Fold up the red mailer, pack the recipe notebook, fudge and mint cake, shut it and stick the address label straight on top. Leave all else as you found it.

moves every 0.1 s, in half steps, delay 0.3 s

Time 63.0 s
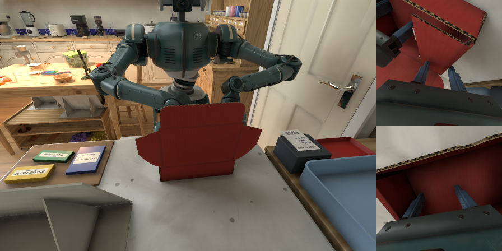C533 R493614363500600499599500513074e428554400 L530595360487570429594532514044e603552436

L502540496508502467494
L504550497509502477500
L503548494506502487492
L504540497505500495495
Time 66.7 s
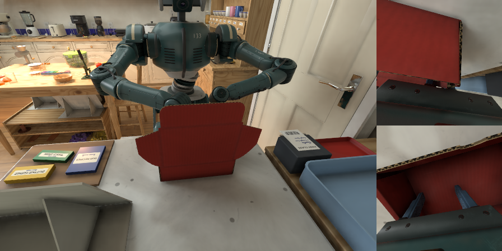C533 R493614363500600499599500513074e428554400 L533605360511571430599499514011e594553429

L501506494501498494495
hold
L501512494501498494506
L499520496
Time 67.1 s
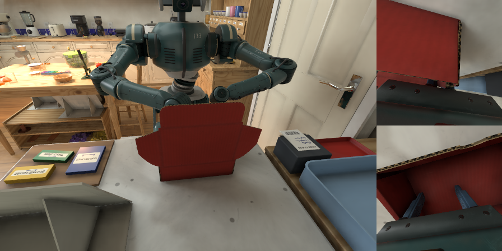C533 R493614363500600499599500513074e428554400 L534605360511571430599499514009e595553429

L501530496
L499540496
L501546496
L501548496502498496506
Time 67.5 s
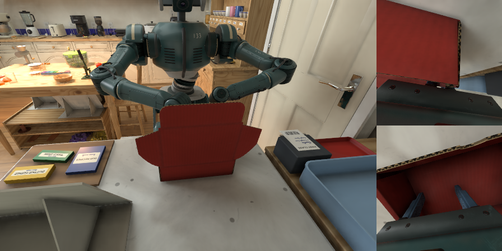C533 R493614363500600499599500513074e428554400 L534605360511570430599498514010e594553429

R500532500 L499548496503498494514
R500514500 L499546496501500494506
R498494498 L497534494499498494507
R498470498502498498500 L497516494
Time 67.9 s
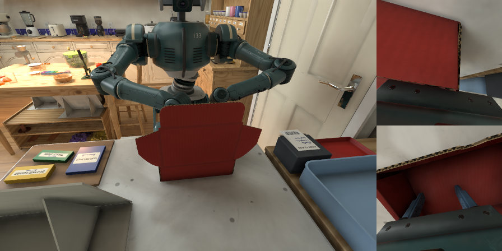C533 R493614363500600499599500513074e428554400 L533606360510571430599499514014e594553429

R499448496 L499492494498496498516
R499442496 L502464500508496503500
R500442498 L505442507519496506503
R500444498 L502442514530498506500
